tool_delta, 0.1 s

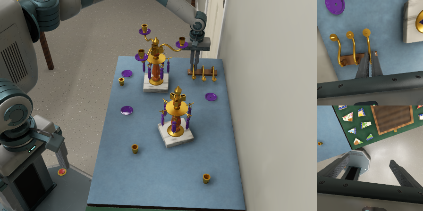R -257 641 384, 0 100 0, -50 0 -87, 128. L 177 1015 1277, 0 100 0, -100 0 4, 8. Base. Camera 1821, 0 71 71, 100 0 0

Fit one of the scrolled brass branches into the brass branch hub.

R500500500500500500500 L505496466500500501493 B500500500
